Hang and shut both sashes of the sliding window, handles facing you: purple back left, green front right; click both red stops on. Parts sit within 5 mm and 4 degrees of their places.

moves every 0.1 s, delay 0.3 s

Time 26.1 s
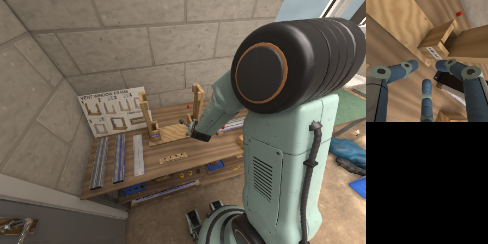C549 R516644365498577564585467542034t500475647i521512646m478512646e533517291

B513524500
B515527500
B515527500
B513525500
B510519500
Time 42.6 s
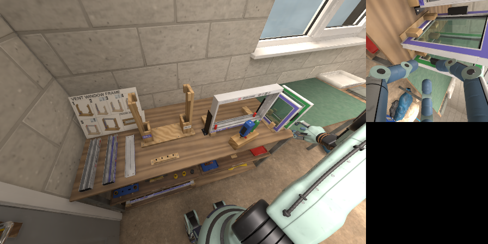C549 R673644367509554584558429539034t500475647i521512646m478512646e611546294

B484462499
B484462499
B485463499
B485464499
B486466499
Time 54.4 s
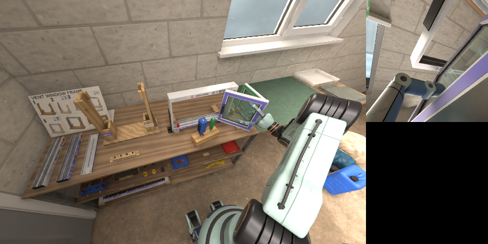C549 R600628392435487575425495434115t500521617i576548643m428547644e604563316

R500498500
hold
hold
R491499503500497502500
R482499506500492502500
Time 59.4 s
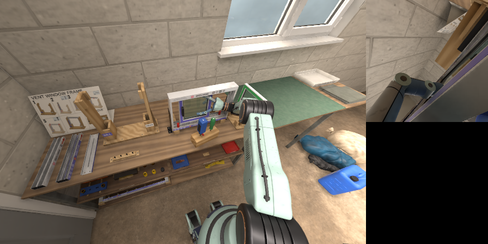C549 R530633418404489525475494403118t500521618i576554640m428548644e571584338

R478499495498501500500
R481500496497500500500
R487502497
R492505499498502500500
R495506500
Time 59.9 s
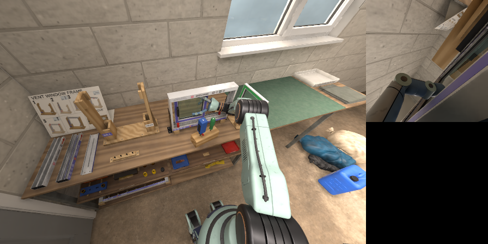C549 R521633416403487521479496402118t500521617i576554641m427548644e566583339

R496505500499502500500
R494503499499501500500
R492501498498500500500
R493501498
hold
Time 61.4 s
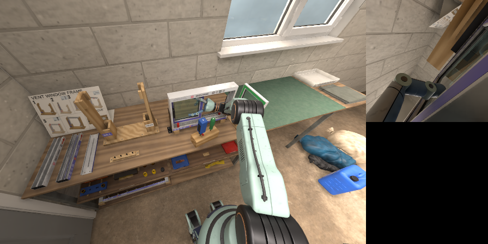C549 R515634414402487516485495401117t500522616i575551642m427548644e563585340

hold
R498502500
hold
hold
Rt500504495i503501498m497500499
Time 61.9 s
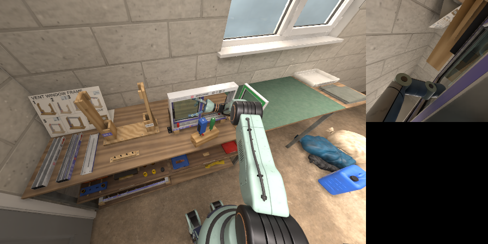C549 R515636414402487516485495401117t500522616i575551642m427548644e563587340

Rt500479522i504502497m494503496
Rt500478518i506502497m491504495
Rt500475518i506499498m491502495
R500501500501501499500t500477508i501498500m490500495
Rt500478507i498498502m489498496
R500498500t500486503i494496504m490498497
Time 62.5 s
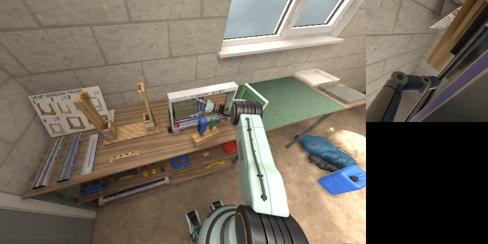C549 R514636415402487517483495402112t500507632i579553639m425550642e563586340

Rt500495501i492495505m492498497
Ri491495505m493500497
Ri492495505m495501497
Ri494495504m496502496
Ri497495503m497504495
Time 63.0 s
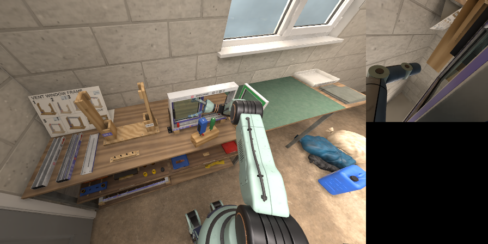C549 R514636415402488518483496402121t500480641i579551641m422548642e563586340

R500499500
R501499495499500501500
R502499491498500501500i503501498m501500503
R508502488i506504496m503498504
R516502489499501501500t500498502i505502497m503497503
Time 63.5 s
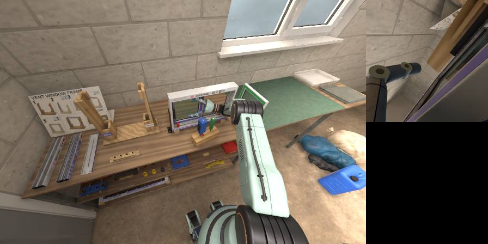C549 R514636414402488518483496402119t500481641i577550642m423549640e563585340

R527501497499501500500t500495503i503498499m500497501
R535500505500502498500t500495504m499497500
R538500506500504497500t500496503i501498501m498498500
R538500501500505497500
R539499489500508496500t500499501i500499501
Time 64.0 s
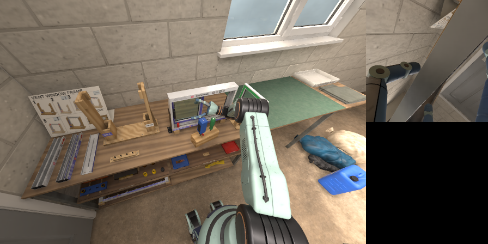C549 R522636410403487519481493402122t500479643i580550640m423548642e567582339

R538499479500511496500i499499500
R539499474500514496500
R542499475500515496500
R543499477500515497500
R544500480500515497500t500501499
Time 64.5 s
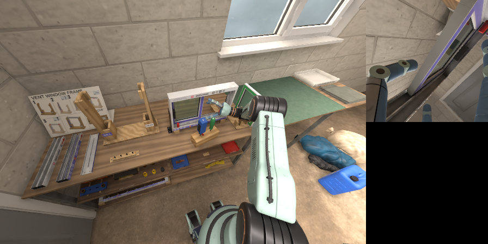C549 R543636408406493532468495405125t500474646i581547641m421546642e578575334

R549504483501518498500
R555508484501522500500
R558510485501525502500
R560511486502526502500
R559511486502526502500
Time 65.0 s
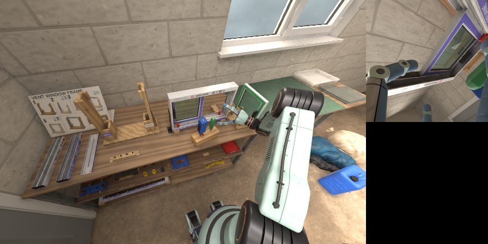C549 R568637397421498561439498420124t500475646i581547641m421546642e590563325

R558511486502526502500
R558512485502526501500
R558512485501526501500
R557512485501526501500
R556511486502526501500
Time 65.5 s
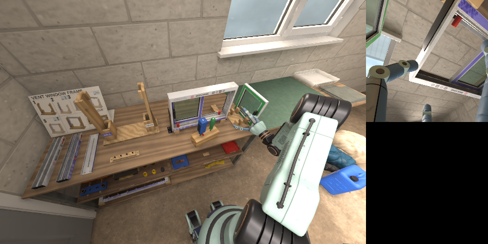C549 R602642390458493591409497458124t500475646i581547641m421546642e603564318

R549510495502524501500
R538509507501521500500
R517505517501512500500
R501502520
R496500514500501501500
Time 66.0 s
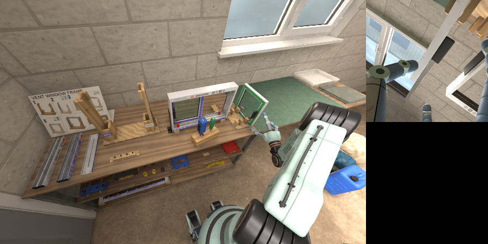C549 R634648383504491599400497504124t500475646i581547641m421546642e610570314

hold
hold
hold
Rt500509501i494496504m505497503
Rt500510500i493496504m508495504
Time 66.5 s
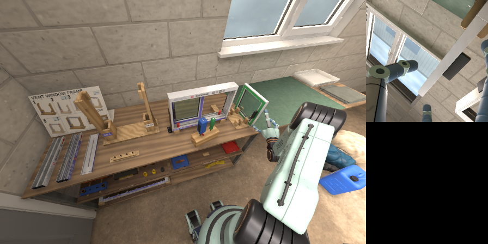C549 R638650389515490598401496515124t500475646i581547641m421546642e607572318

Rt500508500
Rt500503500
Ri499499501
hold
hold
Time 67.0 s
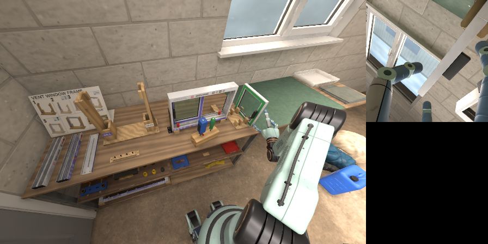C549 R638650390515490598401496515108t500484646i575544644m427542646e607572318

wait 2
R497500509500501499500
R493501518
R492501522
R493500523
R494500522
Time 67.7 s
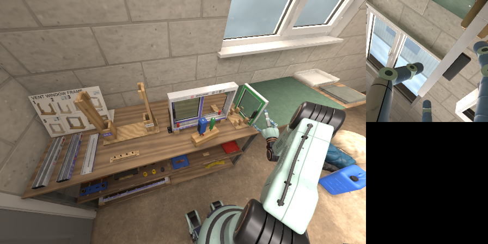C549 R637650391516490598401497516106t500485646i574543645m428541646e606573319

R493500523
R494500522
R496500521
R498500520
R499500518
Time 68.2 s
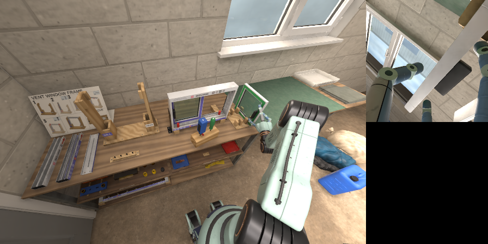C549 R634650404516490598401497516106t500485646i574543645m428541646e600575324

R500500514
R500500510
R500500505
hold
hold
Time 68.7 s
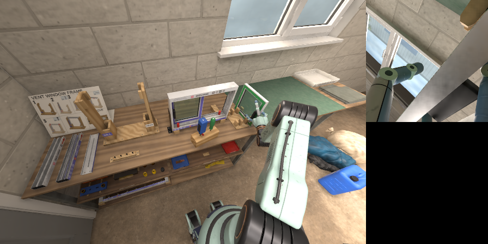C549 R632650414516490598401497516106t500485646i574543645m428541646e597577327

Ri500501500
Rt500521491
Rt500532477
Rt500532469i499500500
Rt500525468i499499501
Rt500518467i498498501
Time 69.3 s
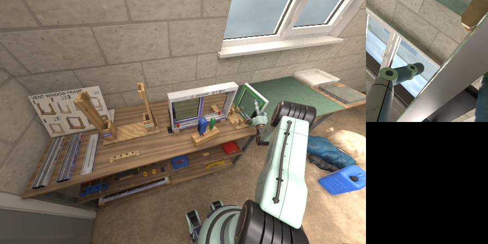C549 R632650415516490598401497516103t500490645i575543645m428541646e596578327

Rt500517467m502494503
Rt500515468i496496502m504486505
Ri494494503m506478507
Ri493492504m507478507
Ri492490505
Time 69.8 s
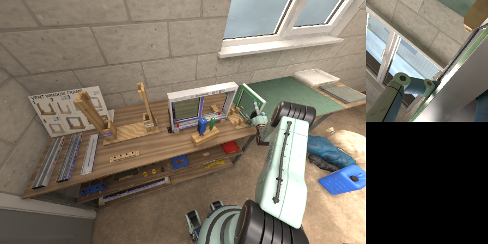C549 R633650415515489598401498515115t500519620i575545644m427550643e596578327

hold
hold
R498494499
R500487499
R502478500
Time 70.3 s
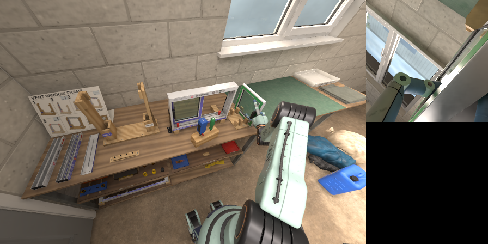C549 R633650415515489598401499515114t500519620i575545644m426549644e597579327

R503471500i497496502
R504468500i495493504m505481505
R505469501i492489506m504481505
R504474501i489483508
R503480501t500513473i488480509m503483504
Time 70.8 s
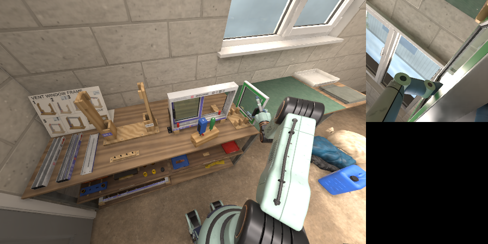C549 R634642416514490599401499514115t500520618i577548642m428548645e596572325

R502489501i490481508
hold
hold
R499498499502501501500
hold
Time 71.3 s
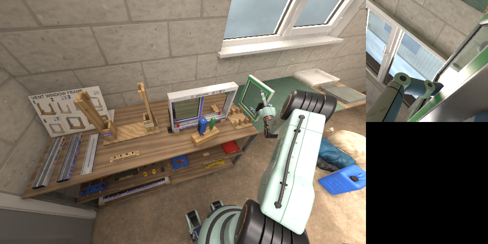C549 R636632416516491598401498516114t500520618i577547643m428546646e595563322

hold
R503497490502496502500
R506496479502491502500
R508494469503486502500
R507493464503483503500
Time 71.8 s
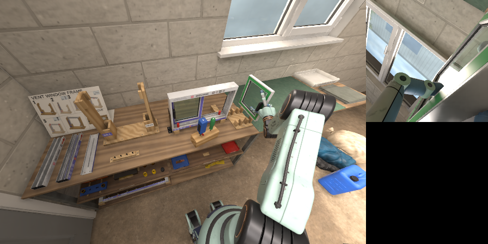C549 R636632416516490598401498515114t500520618i577546644m428546646e595563322

R503495466502481503500
R497496473502481502500
R491497481502481501500
R486497486501480501500
R482497491501480501500
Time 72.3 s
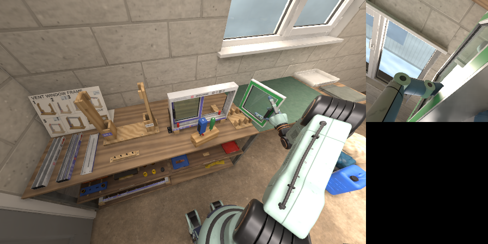C549 R637630399488487598401494487114t500520618i577546644m428546646e606563314

R479498494501481501500
R474498497501481501500
R470498500501481501500
R464498505501481501500
R458498509501481500500
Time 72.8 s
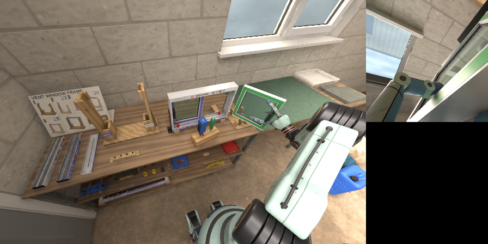C549 R627629393454486588412494453114t500520618i577546644m428546646e612566310

R454498511501481500500
R452498512501482501500
R452499512501483501500
R452499511501484501500
R451499511500485501500
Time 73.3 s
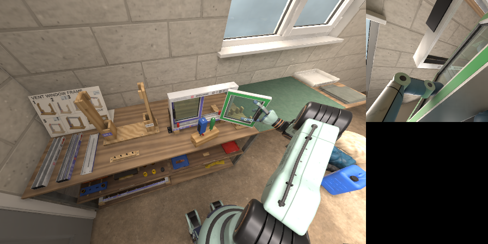C549 R604628396426486566434496425114t500520618i577546644m428546646e608571316

R451499510500485501500
R452499508501487501500
R452500506500488501500
R453500505500489501500
R453500504499489501500
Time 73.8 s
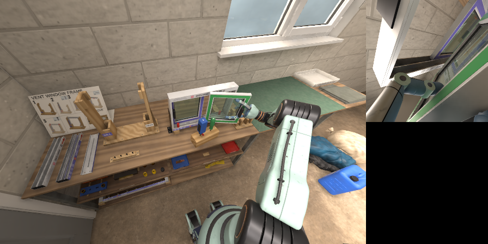C549 R577628401410485541459498409114t500520618i577546644m428546646e597575326

R455501503499490501500
R458502502499491501500
R461503502498491501500
R464504503498492501500
R472512503498494500500
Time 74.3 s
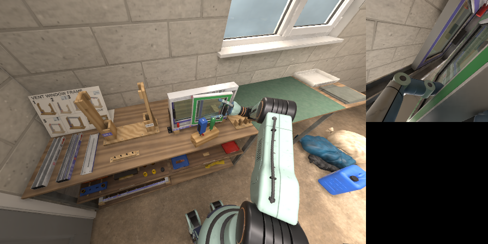C549 R551629403403485522478498402114t500520618i577546644m428546646e584578333

R481521503497496500500
R491522503496498500500
R497519503496500500500
R499512503496501500500
R499505505495501500500
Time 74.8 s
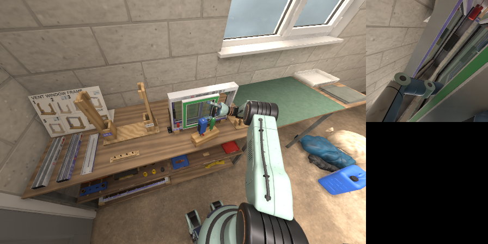C549 R536637404401487510490495401114t500520618i577546644m428546646e576585337

R498501506494500499500
R498498506493500499500
R499497503494500500500
hold
R500499500
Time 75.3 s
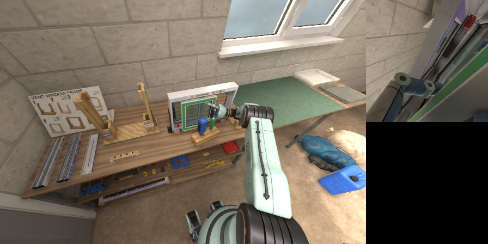C549 R535642407401490511490487401114t500520618i577546644m428546646e575591338

hold
hold
R501499501497500500500
R501498503496500500500
R501495502497500500500
R500492500
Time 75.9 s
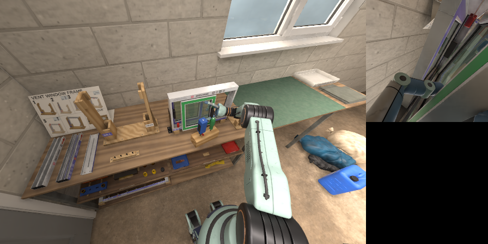C549 R534641408401491512490484402114t500520618i577546644m428546646e575590338

R500489500
R500489501
R500489502501502501500
R500489503502504501500
R500492505503505502500
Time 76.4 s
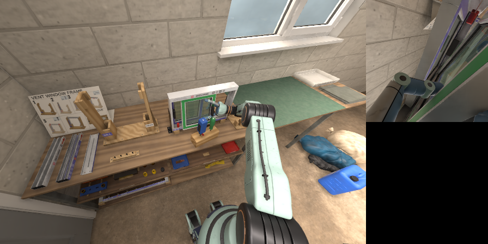C549 R535638409401493512490481402114t500520618i577546644m428546646e575588338

R499494507505506502500
R499496507505507502500
R498498506505506503500
R498499505503506503500
R498499503501505502500
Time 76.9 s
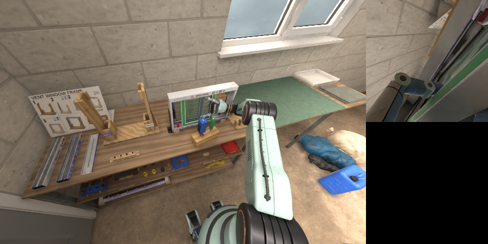C549 R535634411402490516485489402116t500520618i577548643m428548645e574585338

hold
hold
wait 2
R500499502
R500499503
hold
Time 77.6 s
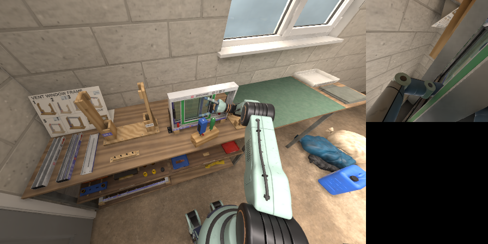C549 R534634413402487518483495402116t500520618i577549643m428548645e574587338

hold
hold
R500502501
R500505501
R500506501
R500506502
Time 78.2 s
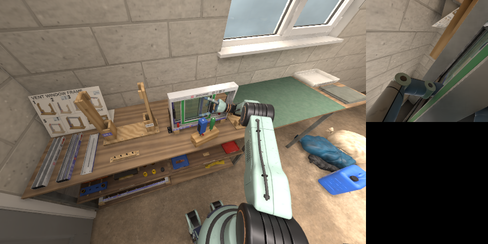C549 R534634413402487518483495402117t500520618i577549643m428549645e574587338

hold
hold
hold
Rt500504495i503501498m496501498
Rt500479520i504502497m492504495
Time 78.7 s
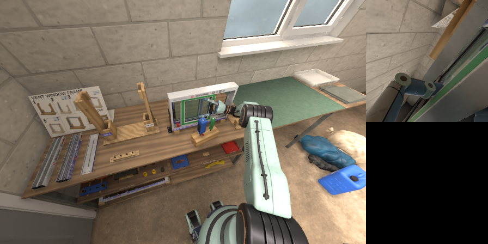C549 R534637413403486518482494402117t500521617i577550643m427549644e574590339

Rt500472524i507501496m487504492
R499500500t500469523i506498497m488502493
Rt500477510i504495500m491499496
Rt500493501i500493503m492498497
Rt500502497i495493506m493497498
Ri490493507m494497497
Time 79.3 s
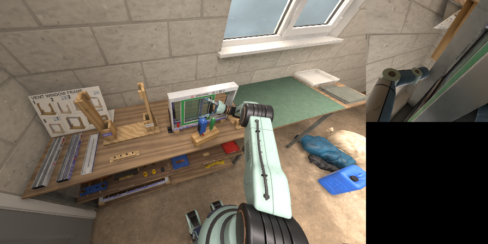C549 R534637414403486521480494402118t500491642i583552638m422551641e574589338

Rt500503498i486494508m495497498
Rt500502498i490499504m497499497
hold
hold
R501498494498501503500
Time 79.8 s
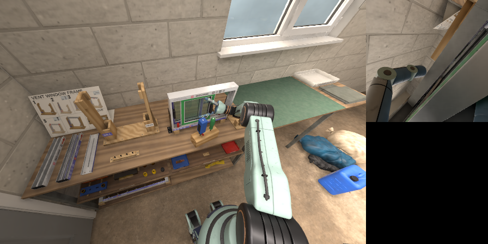C549 R534637414403487521480494402115t500490640i579550642m420548641e574588338

R506497488496503504500
R519497491497505501500t500500501i505500498m503502502
R532498496499506497500i510502495m509501505
R538501500501507494500i512503493m503502502
R536502500501509493500t500496503i505500498m498499500
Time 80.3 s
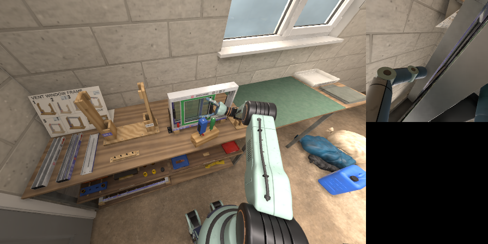C549 R536636411404484525477490403111t500491639i574549644m421547641e574585338

R526501493501511493500t500494505i499498501m494498498
R518501483500512494500t500494505
R512502474501511494500t500496504i497498502m497498499
R507502471501508494500t500497502i499498500
R503502482
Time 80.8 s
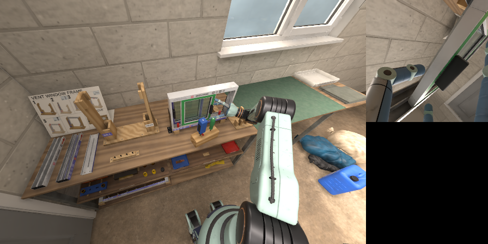C549 R553637409409494541459495409119t500487644i584550640m422548642e583577333

R500501494
hold
hold
hold
hold
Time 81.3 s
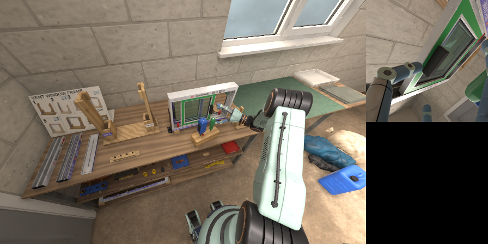C549 R556638400413499550450498413120t500483646i581547640m420546642e584565329

hold
R500500500
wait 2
Rt500521492i488493506m510494504
Rt500532479i484491507m513492506
Rt500532470i476486509m524486509
Rt500526467i476486507m525486507
Rt500515475i475486504m525486504
Rt500508486i475486501m525486501
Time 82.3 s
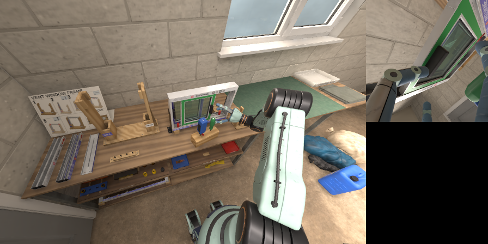C549 R556638400413499550450498413097t500502638i572542645m428542645e584565329

Ri477487499m520488499
Ri482490497m516491497
Ri487492496m511493496
Rt500499498m508495496
Ri497498498
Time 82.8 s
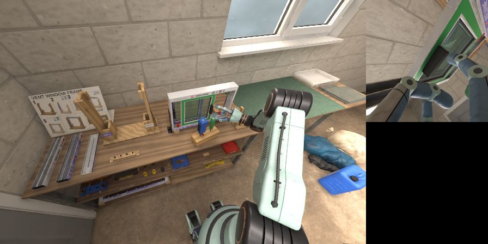C549 R556638400413499550450498413058t500529603i536521651m464521652e584565329

hold
R498500499t500500499
R489501496501499499500
R479503494501497499500
R475504496501496499500t500500501
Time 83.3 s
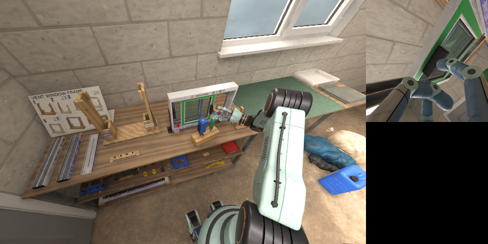C549 R556638400413499550450498413038t500528600i523513647m476513647e584565329

R477503499
R484501507500501499500t500500502
R492500513500504499500
R503500513500507500500
R515500509500510500500
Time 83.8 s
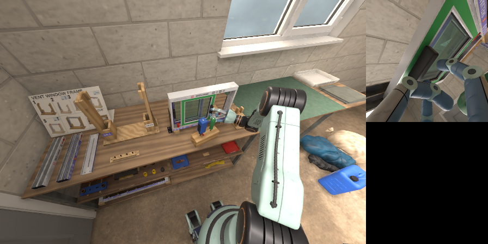C549 R546639398411499546454500411038t500528600i523513647m477513647e580564330

R524499506500514500500
R529500505500516500500i500498500
R532500506500517500500i500497499
R536500508500515500500i500496499m501499499
R540500510500510500500i499496499
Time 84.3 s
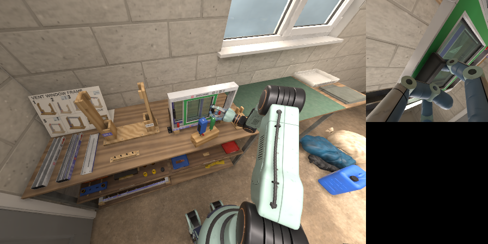C549 R550639404420500560440501420039t500528602i523514647m477513647e579563330

R543500512500505500500
R537500511500502500500
R528499508500502500500i499499500m499501501
R520499506i499502500
R513500504500501500500i499503500
